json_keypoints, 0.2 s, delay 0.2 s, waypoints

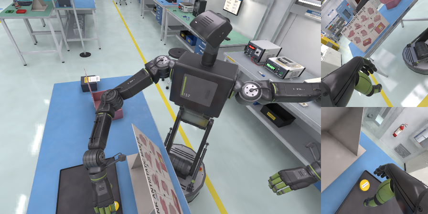R 630 -153 65, 0 0 -100, 66 75 0, 84, tips 15 -4 124, 21 94 125, 4 97 125, -12 97 122, -28 96 107. L 263 465 159, 1 0 -100, -48 88 -1, 40, tips 15 -19 125, 21 -74 125, 4 -75 125, -12 -75 121, -28 -77 109. Base. Camera 787 94 855, -68 -28 -67, -44 90 8
{"right": {"points": [630.2, -153.5, 185.4, 595.6, -192.1, 65.3, 663.9, -113.9, 65.4], "thumb": [15.5, -3.5, 124.4], "index": [20.7, 94.1, 125.4], "middle": [4.0, 96.6, 125.0], "ring": [-12.5, 97.0, 121.6], "little": [-28.1, 95.8, 106.7]}, "left": {"points": [261.3, 465.6, 279.1, 248.5, 491.9, 158.9, 277.4, 438.8, 159.4], "thumb": [15.1, -19.0, 124.6], "index": [21.1, -74.3, 125.1], "middle": [4.2, -74.7, 125.3], "ring": [-12.4, -75.1, 121.5], "little": [-27.6, -76.9, 109.1]}, "base": [0.0, 0.0, 0.000]}

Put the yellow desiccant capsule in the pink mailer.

{"right": {"points": [621.3, -146.8, 163.0, 594.4, -176.7, 43.0, 647.4, -115.9, 43.1], "thumb": [15.5, 8.5, 124.4], "index": [20.8, 85.1, 125.0], "middle": [4.0, 84.6, 125.0], "ring": [-12.5, 86.2, 121.6], "little": [-27.1, 85.7, 108.7]}, "left": {"points": [261.2, 464.3, 279.4, 248.6, 490.9, 159.3, 276.9, 438.6, 159.6], "thumb": [15.4, -19.3, 124.9], "index": [21.3, -73.5, 125.6], "ring": [-12.4, -74.9, 121.5], "little": [-27.1, -77.3, 109.1]}, "base": [-0.3, -0.2, 0.000]}
